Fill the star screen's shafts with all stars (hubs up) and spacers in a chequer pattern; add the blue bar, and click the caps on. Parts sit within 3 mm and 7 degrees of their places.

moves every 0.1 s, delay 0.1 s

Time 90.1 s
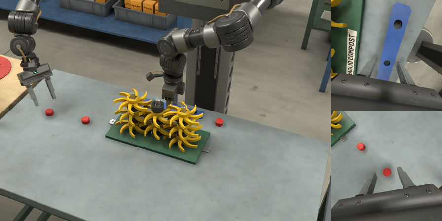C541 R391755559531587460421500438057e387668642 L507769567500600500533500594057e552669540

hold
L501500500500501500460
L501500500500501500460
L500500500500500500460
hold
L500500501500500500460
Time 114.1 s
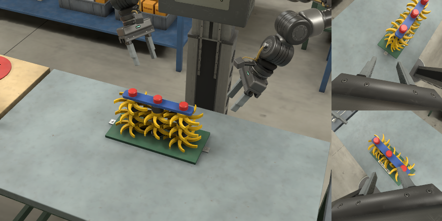C541 R484703549531586461421500439057e409638606 L551716512450586498496500600057e643648538

hold
hold
hold
hold
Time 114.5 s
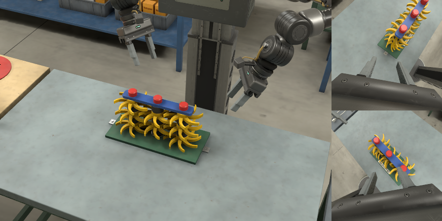C541 R484703549531586461421500439057e409638606 L551716512450586498496500600057e643648538

hold
hold
hold
hold
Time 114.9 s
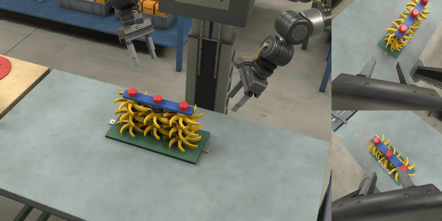C541 R484703549531587461421500439057e409638606 L551716512450586498496500600057e643648538

done
